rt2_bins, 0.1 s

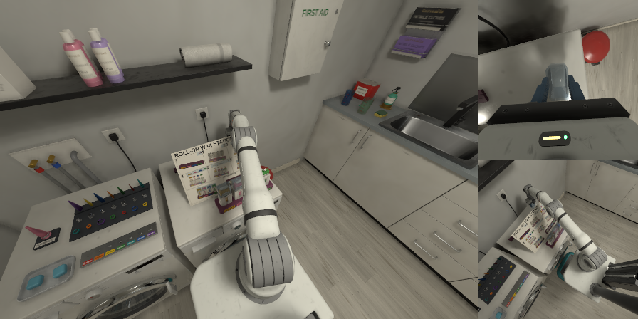R 802 -264 71, 15 -2 -99, -14 -99 0, 37. Base. Camera -4 113 787, 62 -32 -71, -46 -89 0

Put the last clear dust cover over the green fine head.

0 123 127 145 129 128 119 190 128 128 128
